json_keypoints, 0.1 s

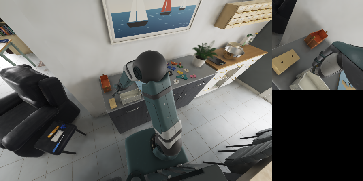R 530 213 149, 0 0 -100, 92 38 0, 3, tips 16 37 124, 21 52 125, 4 56 126. Base. Head -12 52. Camera 14 157 810, 61 -13 -78, -21 -98 0
{"arm": {"points": [529.8, 212.5, 269.1, 519.4, 208.3, 149.1, 540.4, 217.0, 149.1], "thumb": [15.5, 36.5, 124.1], "index": [20.9, 52.1, 124.6], "middle": [3.5, 56.3, 125.5]}, "base": [0.0, 0.0, 0.000], "head": [-0.207, 0.900]}

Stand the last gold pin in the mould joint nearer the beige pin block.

{"arm": {"points": [529.8, 212.7, 267.4, 516.8, 207.6, 147.4, 542.6, 218.4, 147.4], "thumb": [15.5, 32.5, 124.1], "index": [20.9, 56.1, 124.5], "middle": [4.5, 59.3, 125.5]}, "base": [0.1, 0.0, 0.000]}
